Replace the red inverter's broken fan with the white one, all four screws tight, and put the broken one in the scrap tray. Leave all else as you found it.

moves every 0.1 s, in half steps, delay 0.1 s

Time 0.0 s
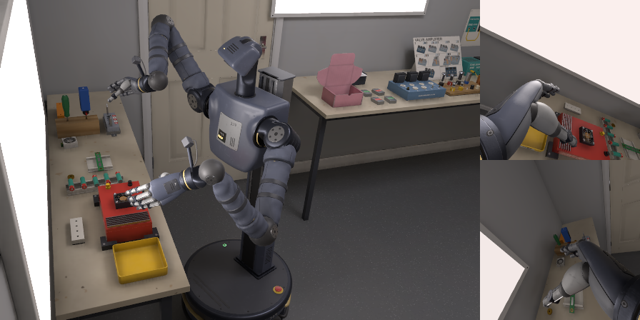C531 R390678660416551481479502598096t515488623i521606624m504606625r487607622l472604602e433624715 L445693528441550564569490571096t515512623i521394624m504394625r487393622l472396602e536732530

hold
B500500495
B500500483
B500500467
R500500504 L496500504 B500500452
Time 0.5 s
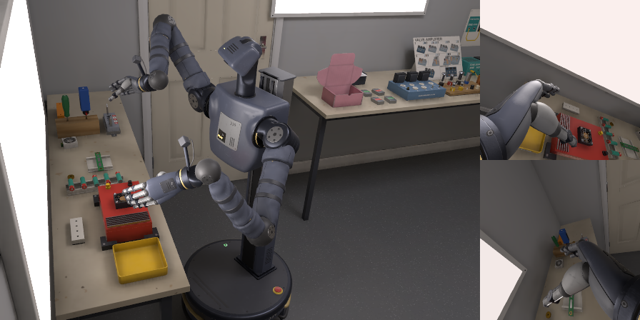C531 R391677664416551483482502598096t515488623i521606624m504606625r487607622l472604602e435624717 L442693530444550566572490569096t515512623i521394624m504394625r487393622l472396602e534732530

B500500441
R500500504 B500500435
R500500502 B500500432
B500500433
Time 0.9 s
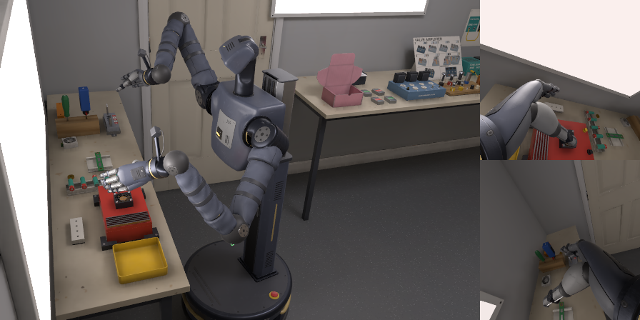C531 R395678690414551499500502600096t515488623i521606624m504606625r487607622l472604602e448624732 L421693549457550575583490555096t515512623i521394624m504394625r487393622l472396602e513732531

B500500439
B500500449
B500500462
B500500478
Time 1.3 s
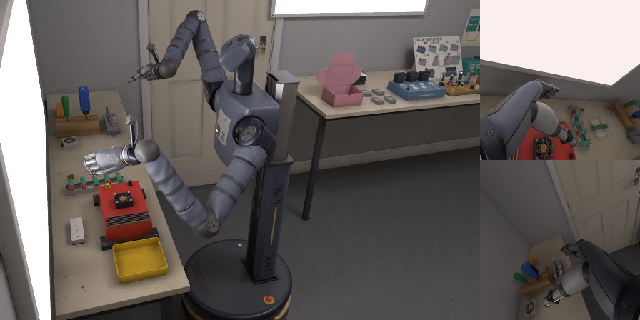C531 R405678713415551514518502598096t515488623i521606624m504606625r487607622l472604602e465624746 L405693570471550581592490539096t515512623i521394624m504394625r487393622l472396602e491732536

L502500496 B500500492
R500500496
L502500496
hold
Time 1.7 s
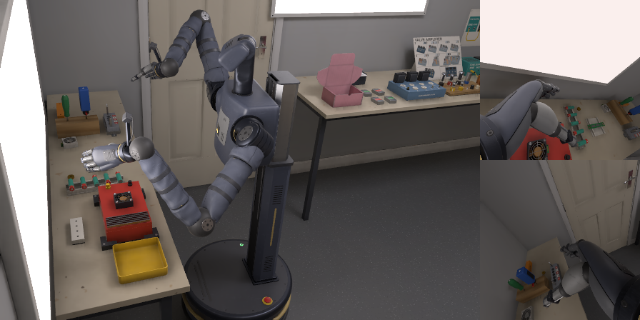C531 R406678716416551516520502598096t515488623i521606624m504606625r487607622l472604602e469624748 L403693572473550582593490537096t515512623i521394624m504394625r487393622l472396602e487732537

hold
hold
R500500500
R500502500496500500500
R498508500490500498500e504504506
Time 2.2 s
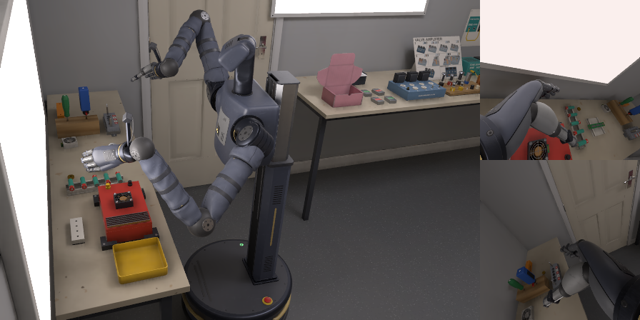C531 R406678716416551516520502598096t515488623i521606624m504606625r487607622l472604602e469624748 L403693572473550582592490537096t515512623i521394624m504394625r487393622l472396602e487732537

R496512502486502498500e506504508
R496516500482502499500e508508512
R494520498474502497500e510512518
R492522498468504497500e513514524
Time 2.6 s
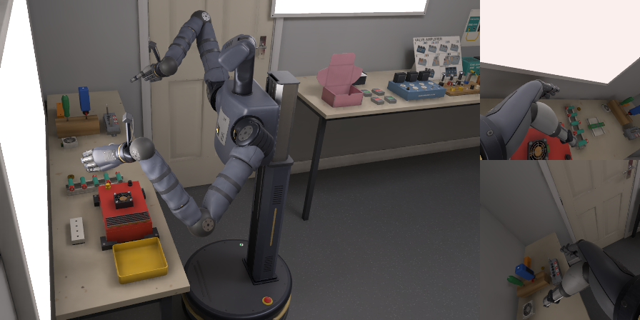C531 R406680715416554512521512597096t515488623i521606624m504606625r487607622l472604602e470625750 L403693572473550582592490537096t515512623i521394624m504394625r487393622l472396602e487732537

R492524496464504499500e515518524
R490526490458504499500e517522528
R488526484450504497500e517526528
R485526478446506498500e517528532
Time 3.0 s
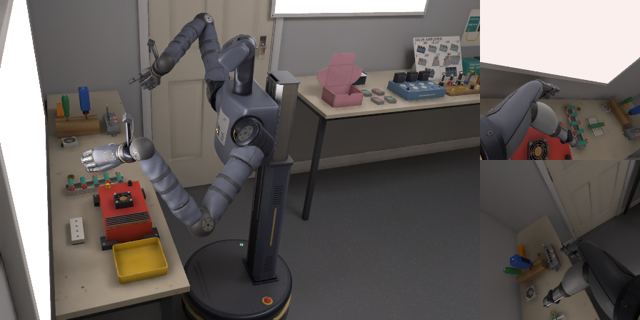C531 R404686714417556499524538589096t515488623i521606624m504606625r487607622l472604602e473629756 L403693572473550582593490537096t515512623i521394624m504394625r487393622l472396602e487732537

R483522472440506500500e517532534
R481514467434506502500e517538536
R479504461430508502500e517542536
R475496457424510502500e515546536
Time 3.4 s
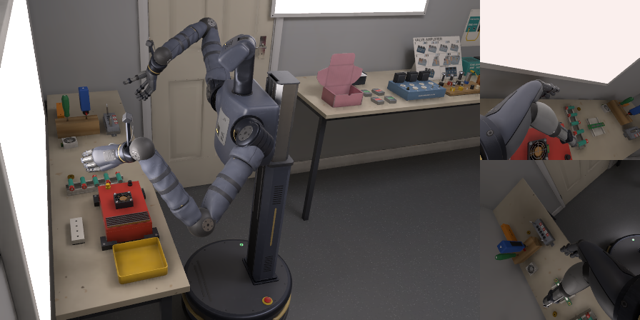C531 R400690707416550478528574561096t515488623i521606624m504606625r487607622l472604602e477636763 L403693572473550582593490537096t515512623i521394624m504394625r487393622l472396602e487732537

R469484453420510504500e511552536
R467470453416510504500e509556534
R463454457412512504500e507558532
R459438463408512505500e501562528
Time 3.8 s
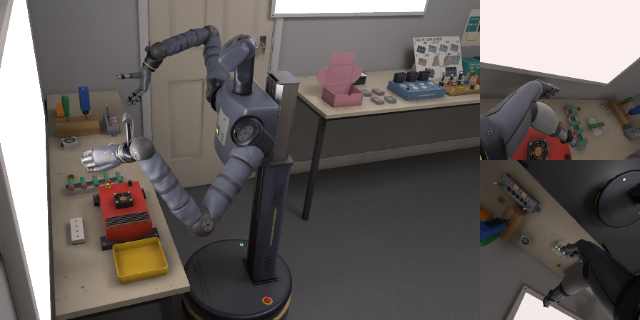C531 R393686696412527460528596505096t515488623i521606624m504606625r487607622l472604602e479647770 L403693572473550582593490537096t515512623i521394624m504394625r487393622l472396602e487732537

R455428471404512505500e497564526
R452418483402514507500e493566522
R448410499402514505500e487568518
R446406516400514503500
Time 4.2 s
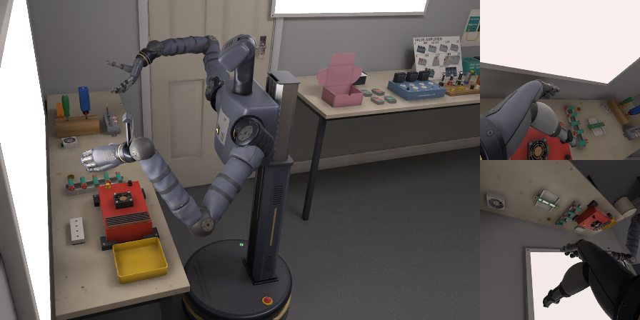C531 R382669690407494463520575437096t515488623i521606624m504606625r487607622l472604602e479660776 L403693572473550582593490537096t515512623i521394624m504394625r487393622l472396602e487732537

R445410534400516503500
R443416548400516503500
R442426560402516501500
R440442570404516499500
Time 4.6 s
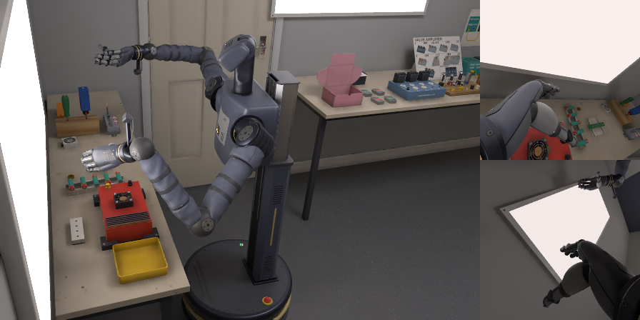C531 R370649698405472488509509401096t515488623i521606624m504606625r487607622l472604602e473674777 L403693572473550582592490537096t515512623i521394624m504394625r487393622l472396602e487732537

R436458580404518499500
R427474596402522495500e445548482
R413494612400526485500e439544474
R407520613403528477500e437534468
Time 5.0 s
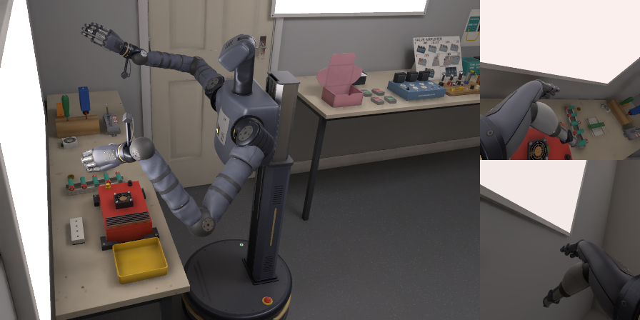C531 R356639718405478522496439421096t515488623i521606624m504606625r487607622l472604602e463686774 L403693572473550582592490537096t515512623i521394624m504394625r487393622l472396602e487732537

R411548599411528470500e435524462
R418568574417528466500e439520460
R429584548423526462500e439512456
R441592522431522458500e439504452
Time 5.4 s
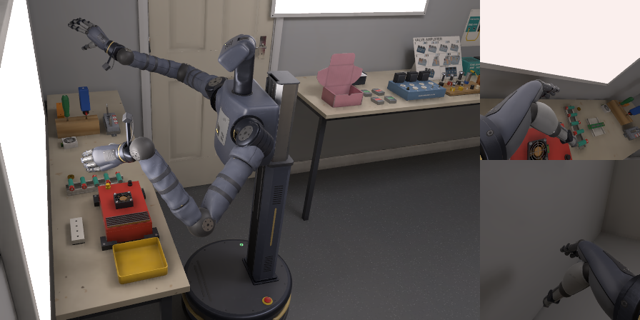C531 R336650740412522543468407482096t515488623i521606624m504606625r487607622l472604602e449692766 L403693572473550582592490537096t515512623i521394624m504394625r487393622l472396602e487732537

R454592497439518454500e443496452
R467590475445516452500e447492449
R481582459451512451500e451488449
R495572448457510451500e455476451
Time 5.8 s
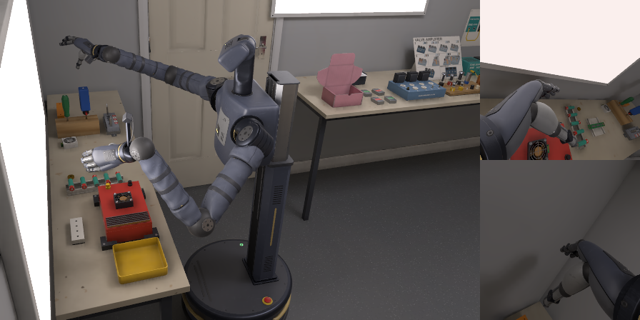C531 R326672741434568532440426532096t515488623i521606624m504606625r487607622l472604602e436691756 L403693572473550582592490537096t515512623i521394624m504394625r487393622l472396602e487732537

R507562452463514451500e461472453
R517548472467522455500e469466461
R524534503473532463500e479460471 Le500502500
R529520527479538471500e487460480
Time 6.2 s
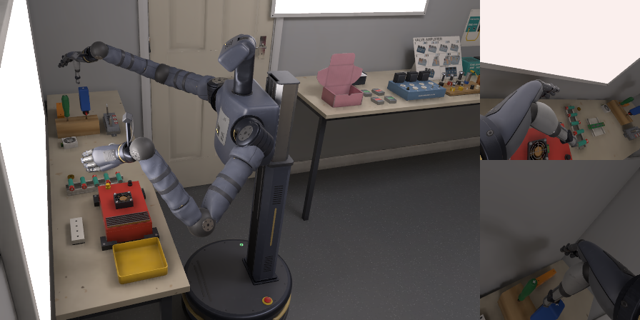C531 R328688730466593512426465557096t515488623i521606624m504606625r487607622l472604602e428685746 L403693572473550582592490537096t515512623i521394624m504394625r487393622l472396602e487732537

R531510535485538474500e490462482
R533502531487536478500e494464486
R533496527490534482500e498466490
R529494523492530486500e498472490
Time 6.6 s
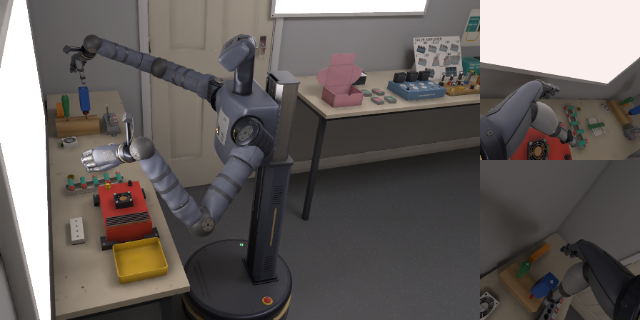C531 R336691736488599505441488580096t515488623i521606624m504606625r487607622l472604602e426677743 L403693572473550582592490537096t515512623i521394624m504394625r487393622l472396602e487732537

R527492521494524488500e498478492
R522492517496520490500e500478494
R516492514496516492500
R512494508498512494500
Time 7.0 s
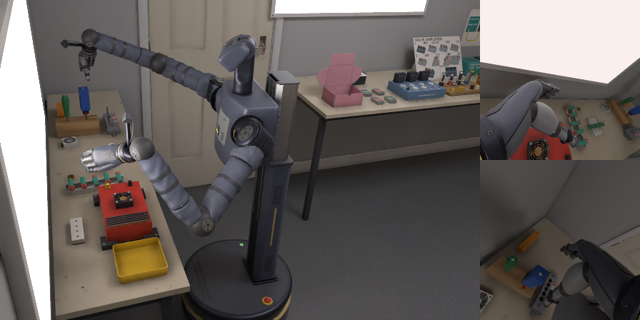C531 R342689741497600501457498590096t515488623i521606624m504606625r487607622l472604602e426672741 L403693572473550582592490537096t515512623i521394624m504394625r487393622l472396602e487732537

R508498504
hold
R500500500500500500500
hold
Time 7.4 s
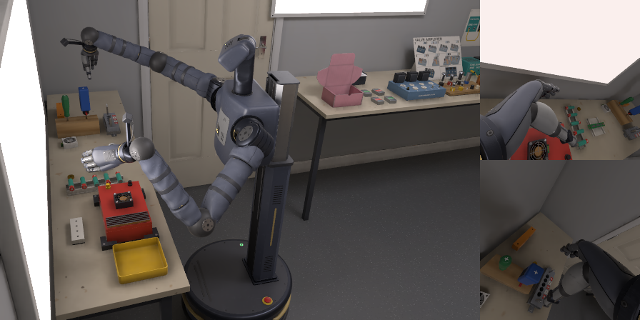C531 R344689742500600500462500593096t515488623i521606624m504606625r487607622l472604602e425671740 L403693572473550582592490537096t515512623i521394624m504394625r487393622l472396602e487732537

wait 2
Lr500502500
Li501500500m501500500r500520501l501508504
Li502500500m502500500r501552487l503537506
Lr502563458l507561486
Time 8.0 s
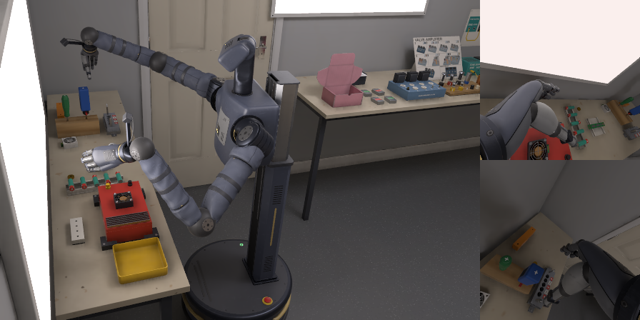C531 R344689742500600500462500593096t515488623i521606624m504606625r487607622l472604602e425671740 L403693572473550582592490537096t515512623i522395624m504394625r487405623l472400605e487732537

Li502500500r502544447l507555457
Lr502516459l505528452
Lr501502485l501504471
Ll500499491
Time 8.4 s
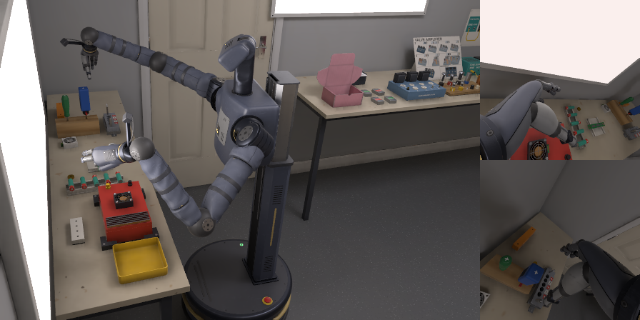C531 R344689742500600500462500593096t515488623i521606624m504606625r487607622l472604602e425671740 L403693572473550582592490537096t515512623i524395624m506394625r490460570l479462565e487732537

R498504500t500504501i500496501m500496500r500496500l500497502 Lr500500498l500500498
R488522494t500512501i500488501m500488500r500488500l500491505 Lr500499496l500500498
R476544487t500511501i500488501m500488500r500488500
R472560483t500513500i500488500m500488500r500488500l501491504
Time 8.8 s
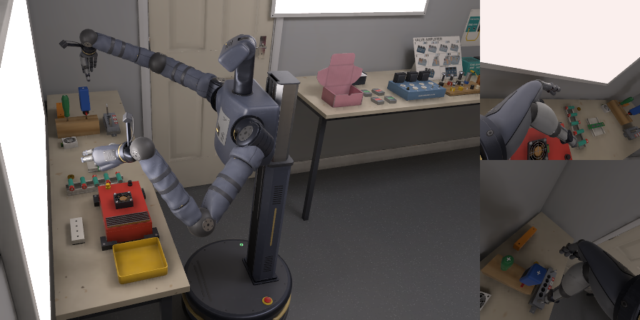C531 R342692741500600500462500593088t515496624i521597626m504599625r488599622l472599605e425671740 L403693572473550582592490537096t515512623i524395624m506394625r490460567l479461560e487732537

R474568485500502500500t500508500i500494500r500494500l501492503
R484566490t500511501i500495501m500497500r500494500
R494564498t500504500i500498500m500497500r500497500l500495501e502524508
R500564502t500508500i500497500r500496500
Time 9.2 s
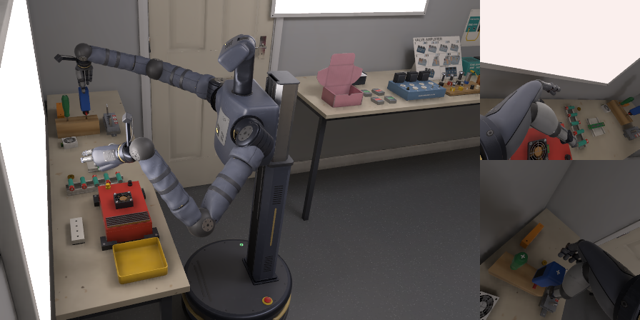C531 R337707738500600500463500593067t515508625i521588626m504591625r488589622l473590609e422677736 L403693572473550582592490537096t515512623i524395624m506394625r490460566l479461559e487732537

R502562502t501522497i500489499m500494499
R500554500t500499500i500501500m500499500
R500542498t500493500i500501500m500498500
R500524500t499486501
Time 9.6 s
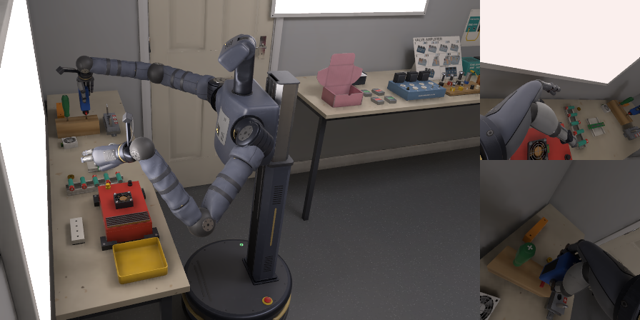C531 R337719738500600500463500593053t515517624i521584626m504587625r488587622l473588609e423683739 L403693572473550582592490537096t515512623i524395624m506394625r490460566l479461559e487732537

Rt500494500
hold
Rt500501500
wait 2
R500506504t500504500i500496500m500495500r500495500l500494500 Lt500492501i500511501m500508500
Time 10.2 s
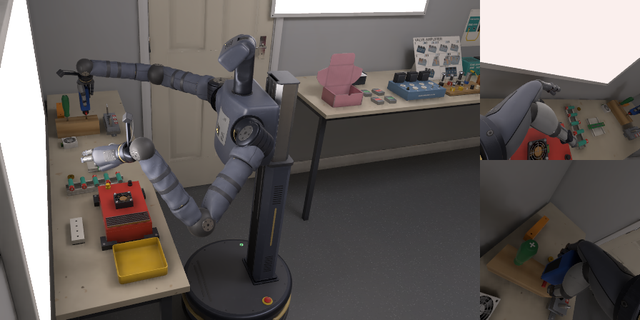C531 R337721738500600500463500593063t515508625i521586626m504586625r488587622l473588609e423684739 L403693572473550582592490537096t515512623i524395624m506394625r490460566l479461559e487732537

R498510506 Lt500488501i500514501m500512500
R498508506i500496500m500495500r500495500l500495500 Lt500492501i500506500m500512500
Rt500498500i500496500m500495500r500495500l500495500 Lt500495500i500504500m500505500
R500502502498500500500i500495500m500495500r500495500l500494500 Li500501500m501500500
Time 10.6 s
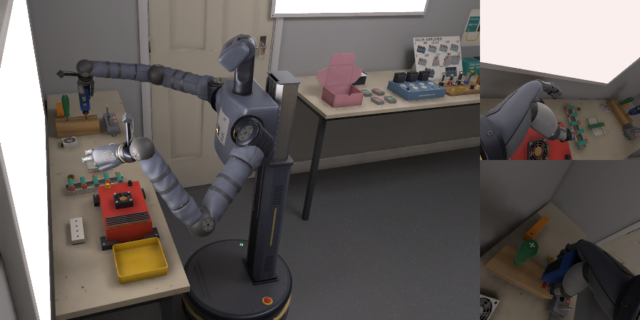C531 R337723739500600500463500593055t515511625i521582626m504581625r488581622l473581609e423685739 L403693572473550582592490537081t515502624i524406625m506406625r490460566l479461559e487732537

Ri500495500m500495500r500495500 Lt500490501i500506501m500503500r500500499l500500499
R500502502500500500500i500495500m500495500r500495500l500495500 Lt500497500i500501500m500502500r500500501l500500501
Ri500494500m500495500r500495500l500495500 Lt500490501i500504500m500505500r500500499l500500499
R500502500i500494500m500495500r500495500l500495500 Lt500502500i500499500m500501500r500500501l500500501
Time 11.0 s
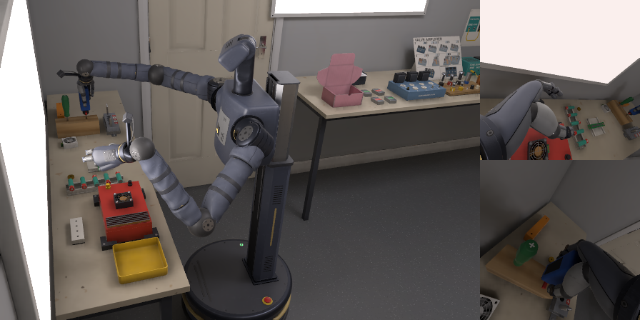C531 R337723739500600500463500593052t515508625i521576626m504574625r488575622l473575609e423685739 L403693572473550582592490537072t515496625i524409626m506408625r490460566l479461559e487732537

Ri500494500m500495500r500495500l500495500 Li500499500
Ri500494500m500495500r500495500l500495500 Lt500505499m500499500
Ri500496500m500495500r500495500l500495500
Rt501516499i500492498m500497499r500495500l500497500
